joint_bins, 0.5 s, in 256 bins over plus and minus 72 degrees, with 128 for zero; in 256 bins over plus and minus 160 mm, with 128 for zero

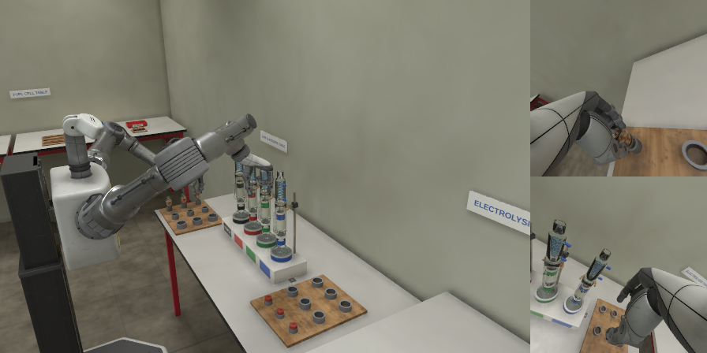R joints 128 80 -107 106 -89 69 -120, 583 -258 396, 0 0 -100, 99 -17 0, 32, tips 13 17 134, 17 84 136, 7 47 80, -11 43 71. L joints 75 90 -107 105 44 -45 97, 619 574 87, 0 0 -100, -81 -59 0, 22, tips 15 -31 134, 25 -69 135, 7 -70 135, -11 -46 61. Torso joints 572. Base. Camera 13 -1412 924, 43 83 -35, 89 -46 -2

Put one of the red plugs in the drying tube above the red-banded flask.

122 131 120 138 115 121 145 79 128 128 128 128 128 128 128 128 128 128 128 128 148 137 129 142 145 112 115 19 128 128 128 128 128 128 128 128 128 128 127 127 127 128 128 128
